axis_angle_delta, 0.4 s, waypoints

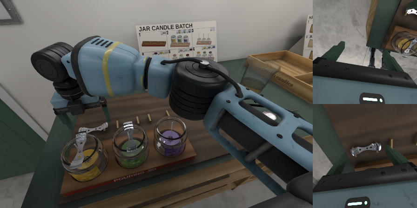R 546 113 65, 0 1 -100, 0 -100 -1, 108. L 404 303 192, 0 1 -100, -1 -100 -1, 108. Base. Head -16 42. Camera 211 -23 404, 71 -20 -68, -28 -96 0

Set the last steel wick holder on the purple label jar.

right position: -0.2 -0.3 -2.4
left position: 0.0 0.0 0.0
base: 0.0 0.0 0.0
head: 0.2 -0.1
